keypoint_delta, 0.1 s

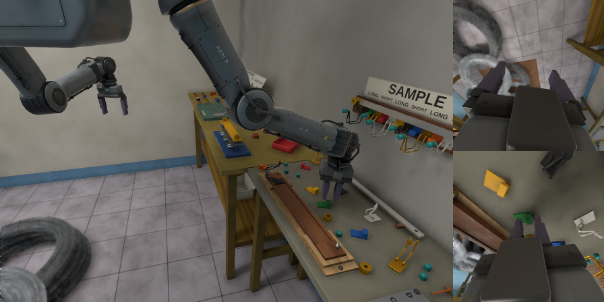R 363 521 670, 0 100 0, 98 0 -22, 26. L -525 356 1087, 0 100 0, 99 0 -15, 94. Base. Camera 1387, 0 46 89, 100 0 0

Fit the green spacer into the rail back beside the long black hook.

R499514500500500500500500499 B500500500
